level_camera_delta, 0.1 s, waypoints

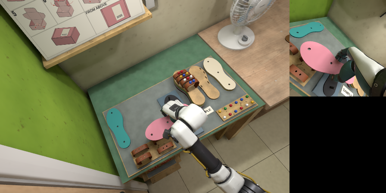R -14 766 294, -1 100 0, -60 -1 80, 54, tips 15 7 124, 24 77 126, 6 75 125, -10 43 56, -22 42 51. Base. Camera 896, -15 87 47, 99 17 0

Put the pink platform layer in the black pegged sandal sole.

R515500515500536500485t501511500i500496500m500495499r500500500l501499500 B499500500
